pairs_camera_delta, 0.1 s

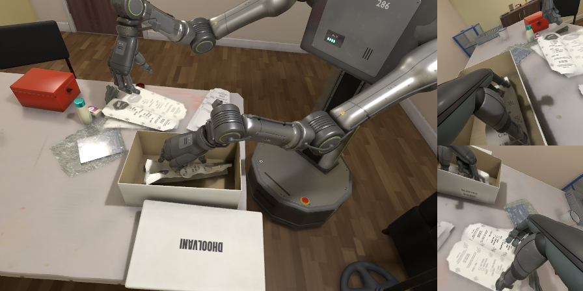R -277 -217 869, 12 47 88, -45 81 -37, 76, tips 12 -9 147, 25 84 149, 5 85 149, -15 82 144, -33 82 131. L -113 46 764, -9 50 86, 99 -3 12, 77, tips 18 10 148, 25 -121 149, 7 -48 76, -12 -44 70, -25 -45 64. Camera 1367, 7 -67 -74

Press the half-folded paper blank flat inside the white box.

R: position x=+0 y=+0 z=+0 rotation rx=+0.1 ry=+0.0 rz=+0.0 grip=-1 thumb thumb_x=+0 thumb_y=+1 thumb_z=+0 index index_x=+0 index_y=+0 index_z=+0 middle middle_x=+0 middle_y=+0 middle_z=+0 ring ring_x=+0 ring_y=+0 ring_z=+0 little little_x=+0 little_y=+0 little_z=+0 | L: position x=-8 y=+10 z=+8 rotation rx=-0.1 ry=-0.4 rz=-0.2 grip=-1 thumb thumb_x=+1 thumb_y=+0 thumb_z=+0 index index_x=+0 index_y=+0 index_z=+0 middle middle_x=+0 middle_y=+0 middle_z=+1 ring ring_x=+0 ring_y=+0 ring_z=-1 little little_x=+0 little_y=+0 little_z=+0
